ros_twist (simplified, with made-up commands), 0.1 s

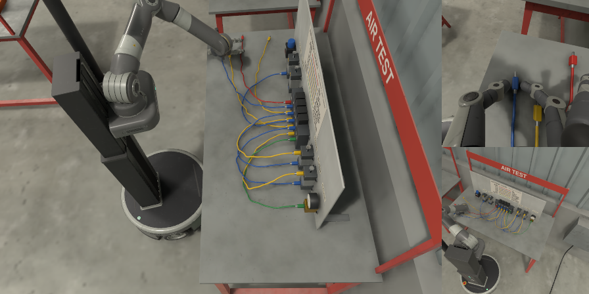R 525 472 23, 4 65 -76, 100 -4 2, 20, tips 0 -23 176, 30 125 157, 0 21 178, -30 125 157. Base. Camera 342 -923 1368, 3 50 -87, 97 -21 -8

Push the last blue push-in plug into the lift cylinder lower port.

twist: {linear: {x: 0.000, y: 0.000, z: 0.000}, angular: {x: 0.00, y: 0.00, z: 0.00}}
gripper: {position: 0.021}
thumb: {thumb_x: 0.000, thumb_y: 0.000, thumb_z: 0.000}
index: {index_x: 0.000, index_y: 0.000, index_z: 0.000}
middle: {middle_x: 0.000, middle_y: 0.000, middle_z: 0.000}
ring: {ring_x: 0.000, ring_y: 0.000, ring_z: 0.000}
cmd_vel: {linear: {x: 0.000, y: 0.000}, angular: {z: 0.00}}
